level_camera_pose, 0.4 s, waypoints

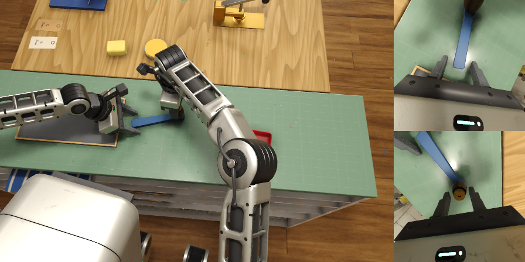R -57 773 407, 0 100 0, 19 0 98, 44. L -185 826 382, 51 85 10, 19 0 -98, 54. Base. Camera 843, 0 92 39, 100 0 0
R486693352500600500519500598044 L454706345551585510519500402054 B500500500

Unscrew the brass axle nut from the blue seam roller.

R486693352500600500519500598001 L454706345551585510519500402000
